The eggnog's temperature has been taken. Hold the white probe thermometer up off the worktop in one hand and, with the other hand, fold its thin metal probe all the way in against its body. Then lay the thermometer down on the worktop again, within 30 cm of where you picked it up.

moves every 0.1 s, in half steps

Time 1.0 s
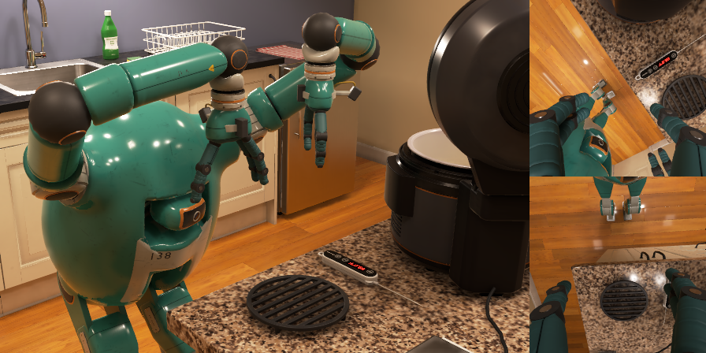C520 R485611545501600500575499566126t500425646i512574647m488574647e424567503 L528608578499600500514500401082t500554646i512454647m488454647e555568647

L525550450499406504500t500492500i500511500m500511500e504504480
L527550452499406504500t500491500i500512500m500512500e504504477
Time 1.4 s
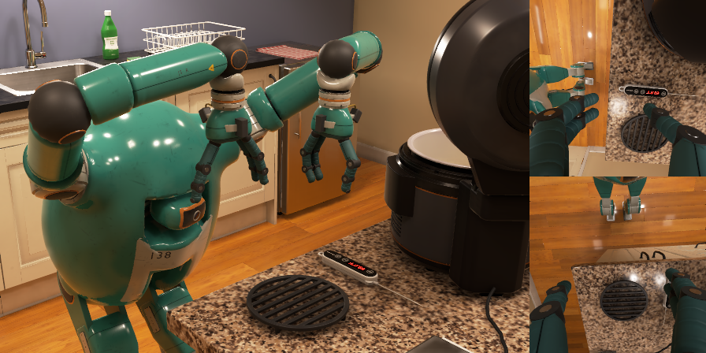C520 R485611545501600500575499566126t500425646i512574647m488574647e424567503 L533620568496600498574501433060t500544646i512467647m488467647e555569641

L527550452499408507500t500491500i500503500m500503500e503506473
L528550453499406507500t500497500e503506473
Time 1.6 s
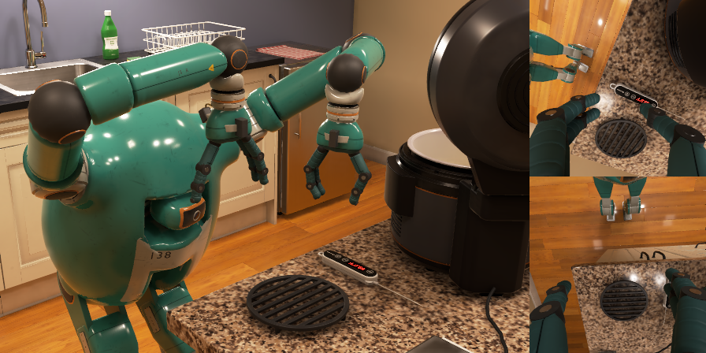C520 R485611545501600500575499566126t500425646i512574647m488574647e424567503 L536625562495600496593503463053t500538646i512468647m488468647e556569638

L527552454501408508500t500492498i500509498m500509498e502508470
L528552453501408511500t500496500i500501500m500501500e502508470
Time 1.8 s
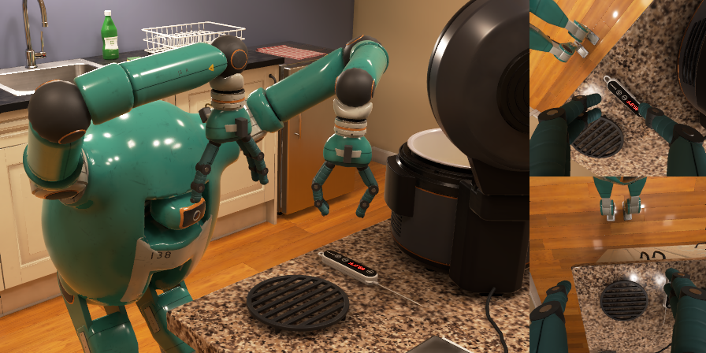C520 R485611545501600500575499566126t500425646i512574647m488574647e424566503 L539631557493600494600507497047t500536645i512471646m488471646e556570635

L530552454502408513500t500495500e502510470
L526548462502416513500
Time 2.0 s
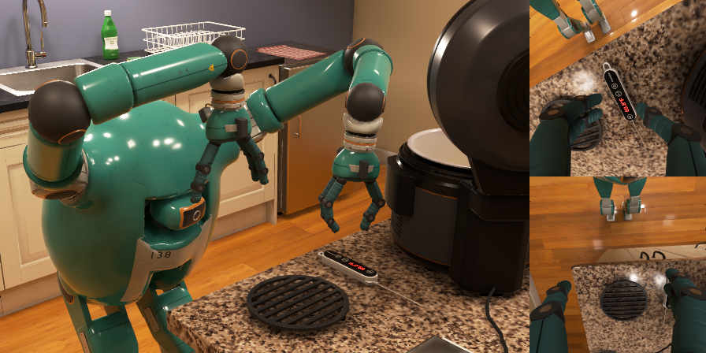C520 R485611545501600500575499566126t500425646i512574647m488574647e424566503 L542636552490599493595511530046t500533646i512470647m488470647e556571632

L522544469502426510500
L517534475502444507500
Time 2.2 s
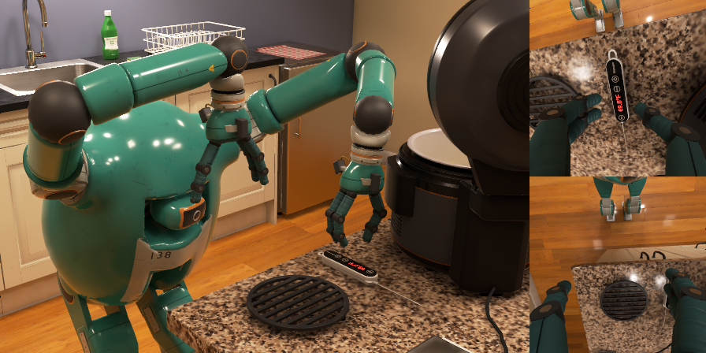C520 R485611545501600500575499566126t500425646i512574647m488574647e424567503 L544641549489599491584514553046t500532646i512469647m488469647e556573629

L513524482500460506500
L508516491499476504500
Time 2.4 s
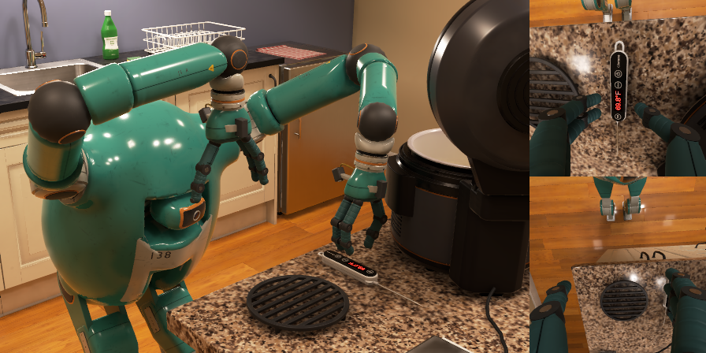C520 R485611545501600500575499566126t500425646i512574647m488574647e424566503 L546643548488599490576515563046t500532646i512469647m488469647e557574627

L503510497500490503500
L500506500
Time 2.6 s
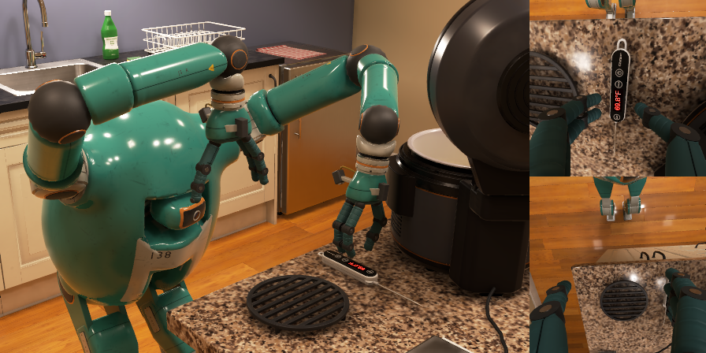C520 R485611545501600500575499566126t500425646i512574647m488574647e424566503 L546644547488599490574516565046t500532646i512469647m488469647e557574627

hold
hold
L500502500
